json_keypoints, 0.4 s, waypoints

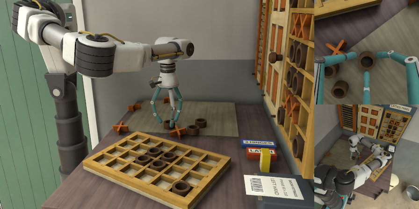R 482 -100 37, 0 0 -100, -34 94 0, 57, tips 0 -35 199, 30 17 199, -30 17 199. Base. Camera 600 -1120 458, -15 93 -32, 99 14 -4
{"arm": {"points": [482.1, -100.6, 156.8, 495.0, -136.5, 36.7, 469.0, -63.9, 37.0], "thumb": [0.0, -35.3, 199.0], "index": [30.1, 17.4, 199.4], "middle": [-30.2, 17.5, 199.4]}, "base": [0.0, 0.0, 0.000]}

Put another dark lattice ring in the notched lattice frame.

{"arm": {"points": [482.2, -100.8, 156.7, 493.0, -131.1, 36.6, 471.1, -69.8, 36.8], "thumb": [0.0, -28.6, 199.1], "index": [21.8, 12.1, 198.4], "middle": [-22.0, 12.2, 198.4]}, "base": [0.0, -0.2, 0.000]}
